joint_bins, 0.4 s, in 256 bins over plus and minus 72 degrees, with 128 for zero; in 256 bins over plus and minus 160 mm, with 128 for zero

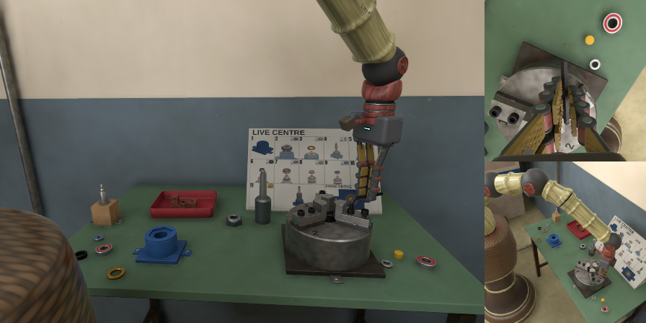R joints 43 52 13 61 0 54 11, 593 -514 911, 0 0 -100, -81 -59 0, 6. Torso joints 274. Base. Camera -81 -373 1168, 93 22 -28, 23 -97 -1

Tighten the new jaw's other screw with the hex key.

128 127 128 128 128 128 128 0 128 128 128 128
